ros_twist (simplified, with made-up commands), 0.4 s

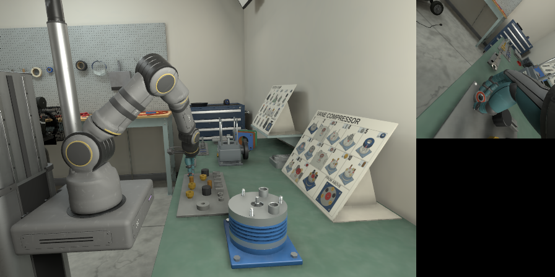R 298 358 21, 0 1 -100, 3 100 1, 23, tips 13 20 105, 21 56 106, 5 55 106. Base. Camera 363 -629 368, 2 98 -20, 100 -2 -4

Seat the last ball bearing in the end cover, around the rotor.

twist: {linear: {x: 0.000, y: 0.000, z: 0.000}, angular: {x: 0.00, y: 0.00, z: 0.00}}
gripper: {position: 0.007}
thumb: {thumb_x: 0.001, thumb_y: 0.020, thumb_z: -0.006}
index: {index_x: -0.001, index_y: -0.005, index_z: -0.002}
middle: {middle_x: 0.000, middle_y: 0.001, middle_z: -0.002}
cmd_vel: {linear: {x: 0.000, y: 0.000}, angular: {z: 0.000}}
